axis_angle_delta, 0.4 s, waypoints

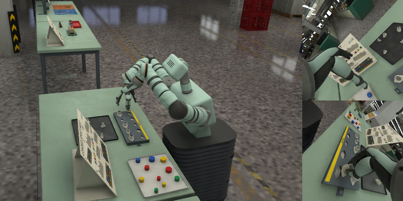R 414 -238 76, 1 1 -100, 34 94 2, 12, tips 13 25 105, 18 51 105, 3 49 106. L 522 121 302, 0 0 -100, -100 0 0, 81, tips 13 10 103, 18 -89 104, 3 -90 105. Base. Camera 909 1563 1056, -31 -84 -44, -95 32 4

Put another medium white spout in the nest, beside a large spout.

right position: -0.8 -0.6 -1.5; rotation: -0.29 0.34 0.89 1.1; gripper: 0.0; thumb: 0.0 0.7 -0.2; index: 0.0 -0.4 -0.1; middle: 0.1 -0.3 -0.2
left position: 0.1 0.0 0.0
base: 0.0 0.0 0.0
